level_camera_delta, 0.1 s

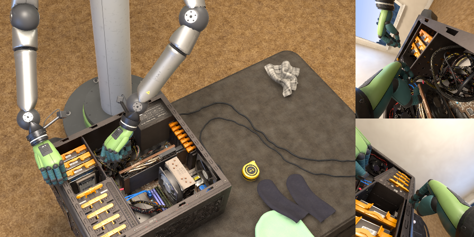R -290 1532 820, 25 90 -37, 47 -44 -76, 0, tips 11 46 120, 23 48 125, 3 54 126, -13 51 122, -27 53 110. L -117 1574 919, 18 93 -31, 84 2 54, 18, tips 17 -25 106, 17 -72 108, 7 -44 74, -10 -41 66, -22 -39 60. Camera 2211, 4 82 57, 100 -5 0

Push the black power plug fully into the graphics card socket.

R500500500t501499500i500500500m500497499r500500500l500500500 L501484506494500507499t500500500i500503500m500500500r500500500l500500500
